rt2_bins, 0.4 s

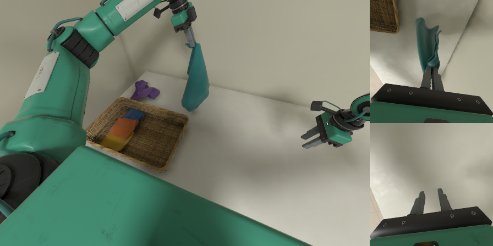R 544 -308 172, 1 14 -99, 100 1 1, 32. L 711 230 384, 15 -36 -92, 99 3 15, 5. Base. Head 22 52. Camera 125 28 623, 57 23 -79, 38 -93 0

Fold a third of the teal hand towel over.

0 128 128 128 128 128 128 180 120 86 161 105 126 127 255 128 128 128 128 128
